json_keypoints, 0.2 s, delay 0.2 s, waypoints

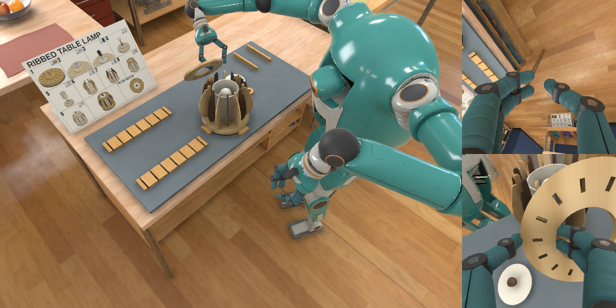R 448 -329 181, -22 81 -54, 97 16 -16, 42, tips 0 -30 145, 12 29 146, -12 29 146. L 432 338 292, 25 -21 -95, 1 98 -21, 12, tips 0 15 145, 12 -14 146, -12 -14 147. Base. Camera 660 661 953, -16 -56 -81, -97 25 2
{"right": {"points": [474.6, -427.0, 245.9, 418.1, -334.3, 186.2, 478.2, -324.7, 176.1], "thumb": [0.0, -29.6, 144.8], "index": [11.5, 29.3, 146.4], "middle": [-11.5, 29.1, 146.2]}, "left": {"points": [402.5, 362.6, 405.5, 432.6, 353.4, 288.6, 432.2, 321.9, 295.4], "thumb": [0.0, 15.4, 145.2], "index": [11.5, -14.2, 146.4], "middle": [-11.5, -13.8, 146.7]}, "base": [0.0, 0.0, 0.000]}

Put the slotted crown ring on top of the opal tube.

{"right": {"points": [473.2, -328.3, 365.4, 438.7, -298.2, 252.0, 481.2, -277.8, 254.4], "thumb": [0.0, -14.0, 140.3], "index": [11.5, 17.4, 143.8], "middle": [-11.5, 17.0, 143.4]}, "left": {"points": [401.9, 362.7, 405.2, 432.1, 353.8, 288.3, 431.7, 321.5, 295.3], "thumb": [0.0, 15.9, 145.2], "index": [11.5, -14.8, 146.5], "middle": [-11.5, -13.2, 146.8]}, "base": [-0.1, 0.4, 0.000]}
